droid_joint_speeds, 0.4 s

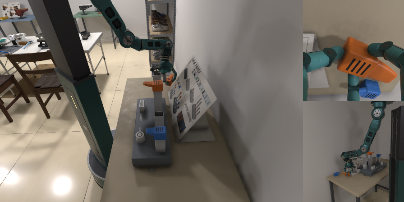R joints 24 17 62 -26 -98 -38, 407 -201 60, 19 -9 -98, 94 31 15, 40, tips 0 -25 151, 28 16 152, -24 14 152. Torso joints 824. Base. Camera -375 -842 689, 54 57 -62, 70 -72 -6

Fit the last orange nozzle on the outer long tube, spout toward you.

[0.14, -0.29, 0.82, 0.44, -0.34, 0.57, 0.83, 0.000, 0.000, 0.000, 0.000, 0.000, 0.000, 0.000, 0.000, 0.000, 0.000, 0.000, 0.000, 0.000]
